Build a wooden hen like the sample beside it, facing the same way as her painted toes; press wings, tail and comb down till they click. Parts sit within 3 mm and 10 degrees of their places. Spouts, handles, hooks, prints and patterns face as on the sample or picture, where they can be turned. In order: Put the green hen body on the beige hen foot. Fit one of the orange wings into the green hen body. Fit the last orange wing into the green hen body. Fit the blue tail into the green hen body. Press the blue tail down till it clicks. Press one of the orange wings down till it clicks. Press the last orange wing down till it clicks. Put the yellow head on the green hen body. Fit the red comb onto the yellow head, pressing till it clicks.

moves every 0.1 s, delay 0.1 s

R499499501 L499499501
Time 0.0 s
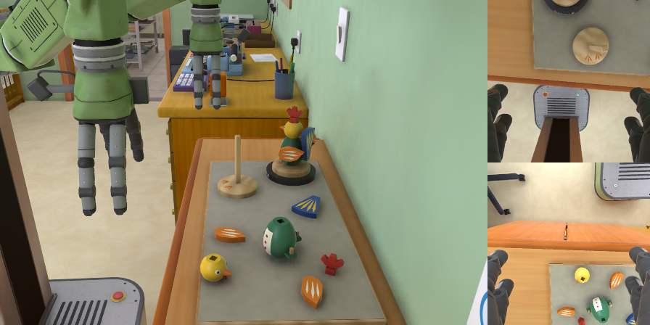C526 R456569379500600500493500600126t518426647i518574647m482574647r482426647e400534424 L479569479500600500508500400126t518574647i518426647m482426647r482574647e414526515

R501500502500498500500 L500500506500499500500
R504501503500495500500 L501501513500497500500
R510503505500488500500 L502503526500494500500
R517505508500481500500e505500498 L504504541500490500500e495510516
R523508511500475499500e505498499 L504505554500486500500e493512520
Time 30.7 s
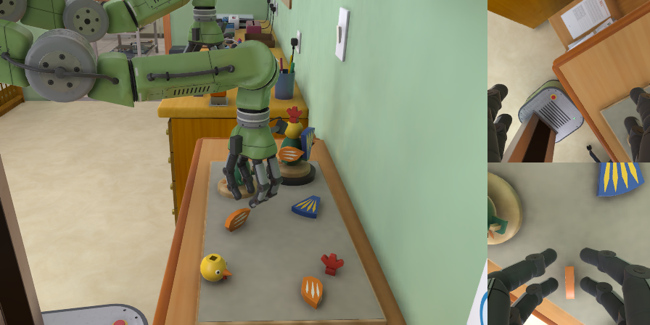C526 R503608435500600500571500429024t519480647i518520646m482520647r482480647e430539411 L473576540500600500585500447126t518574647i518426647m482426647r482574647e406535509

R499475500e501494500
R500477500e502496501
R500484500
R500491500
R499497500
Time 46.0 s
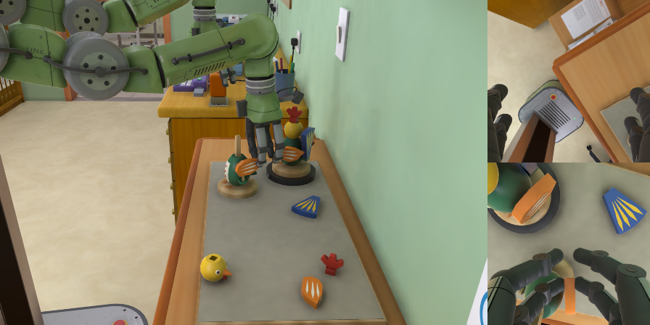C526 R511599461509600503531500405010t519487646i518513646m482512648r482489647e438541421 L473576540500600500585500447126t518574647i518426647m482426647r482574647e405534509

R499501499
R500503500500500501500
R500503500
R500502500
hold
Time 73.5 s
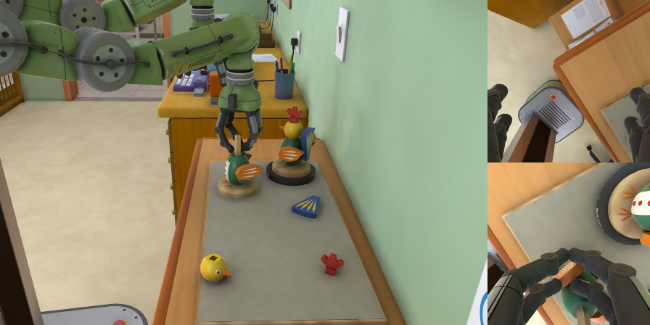C526 R497601480501600500593499462000t518494648i518507648m482509644r482484645e438541431 L472576540500600500585500447126t518574647i518426647m482426647r482574647e406534509

Ri500492497m500500502r500504501
R495524497t500505498r500505501
R496515496t500505498m500500503r500504502
R496505497i500493497
R497497498r500503501
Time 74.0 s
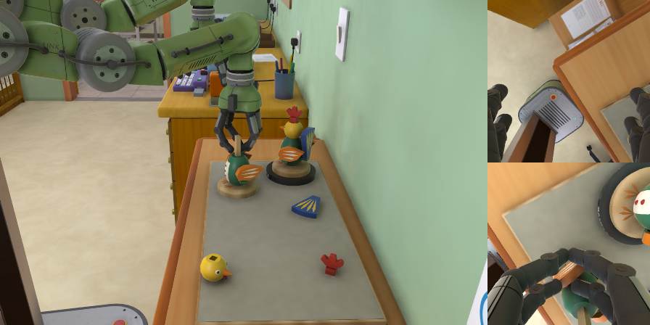C526 R497601480500600500593500463000t518494647i518506647m482510643r482485644e438541431 L472576540500600500585500447126t518574647i518426647m482426647r482574647e406534509

R498490498t500505498i500494497
R498490498
Rt500504498m500499500
hold
Ri500494497
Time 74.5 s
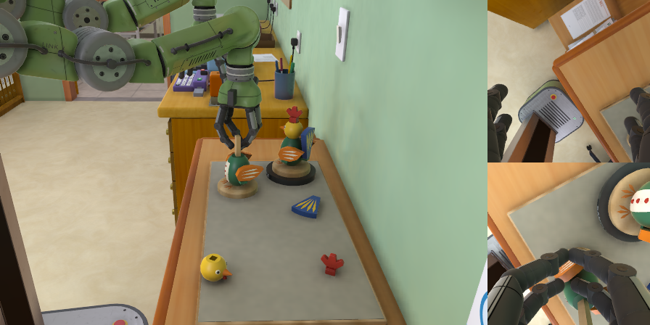C526 R496598479499600500593501463000t518494647i518506647m482509645r482487645e437540430 L473576540500600500585500447126t518574647i518426647m482426647r482574647e405534509

hold
hold
Ri500495498
R499500499t500503498
hold
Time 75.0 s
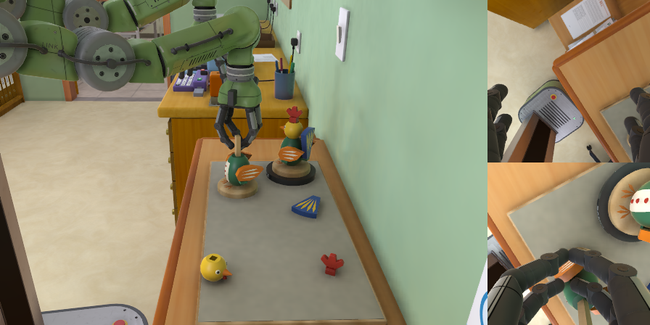C526 R496599479499600500593501463000t518494647i518507647m482509645r482487645e437540430 L473576541500600500585500447126t518574647i518426647m482426647r482574647e405534509

hold
hold
R500494499t500503498i500496498
R501487498500502500500t500492501i500506501m500509502r500493502
R503476495500510500500t500475502i500526502m500524503r500479503
R506468491500519500500t500464501i500533501m500533502r500470502
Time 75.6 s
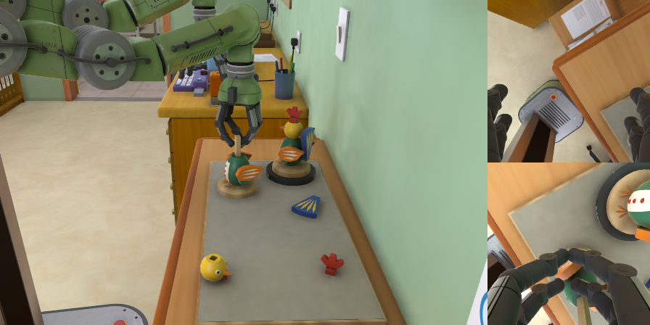C526 R497596479499600500592501462000t518493646i518507647m482510645r482487645e437539430 L473576541500600500585500447126t518574647i518426647m482426647r482574647e405534509

R510466486500531500500i500534499m500528500r500474500
R514470482500541500500t500481498
R516481480499546500500m500508499
R517490479499548500500t500497499i500504499
R517497479499548500500
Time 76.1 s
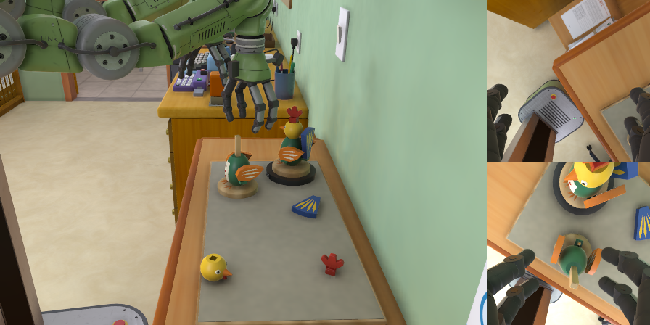C526 R503582472500600501557501418074t518455647i518545647m482543647r482456647e441535428 L473576540500600500585500447126t518574647i518426647m482426647r482574647e405534509

R517499479500548500500t500501500
R517500479500549500500i500499500
R516500479500549500500t500501500
R516499479500548500500
R517500479499548500500
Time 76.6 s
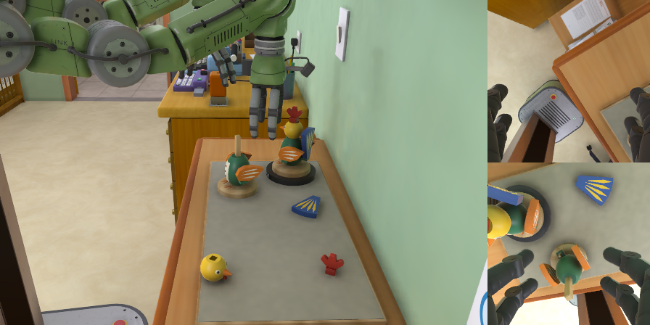C526 R512581462500600501474500403074t518455646i518545647m482544646r482455647e446537426 L473576540500600500585500447126t518574647i518426647m482426647r482574647e405534509

R517502480499548500500
R517507479500549500500
R517518479500548499500
R516529479499548499500
R516539480499549500500
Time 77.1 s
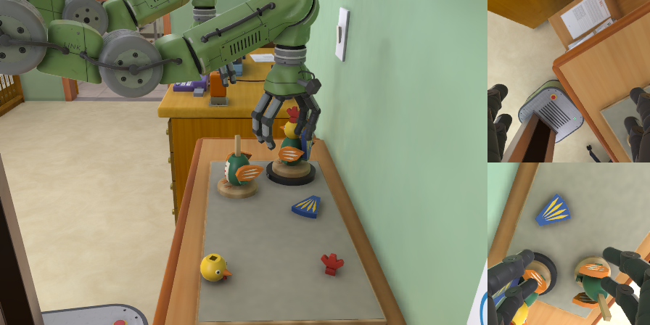C526 R521585451500600500410500457074t518455646i518545647m482544646r482455647e452541423 L473576540500600500585500447126t518574647i518426647m482426647r482574647e405534509

R516544480500548499500
R515544481500545499500
R514540482500541499500
R510528487500530499500
R505518492500519499500
